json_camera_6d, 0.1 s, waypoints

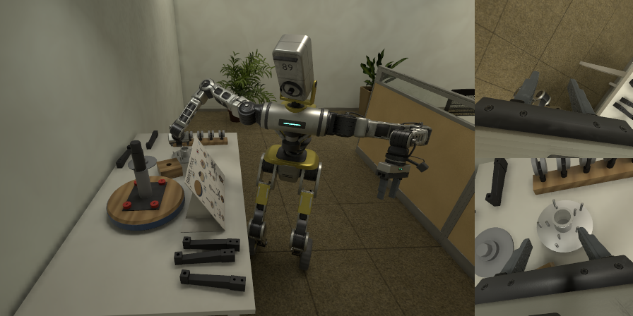R -343 -86 1534, -15 28 95, 98 -9 18, 82. L 544 135 937, -10 96 25, -91 1 -41, 52. Base. Camera 839, 1 -86 -51
{"right": {"position": [-0.343, -0.086, 1.534], "rotation": [-0.138, -0.957, 0.256, 0.980, -0.093, 0.178], "gripper": 0.082}, "left": {"position": [0.544, 0.135, 0.937], "rotation": [0.395, 0.267, -0.879, -0.913, 0.012, -0.407], "gripper": 0.052}, "base": [0.000, 0.000, 0.000]}

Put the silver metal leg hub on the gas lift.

{"right": {"position": [-0.331, -0.085, 1.556], "rotation": [-0.081, -0.957, 0.280, 0.993, -0.053, 0.107], "gripper": 0.082}, "left": {"position": [0.545, 0.135, 0.937], "rotation": [0.395, 0.267, -0.879, -0.913, 0.011, -0.407], "gripper": 0.052}, "base": [0.000, 0.000, 0.001]}
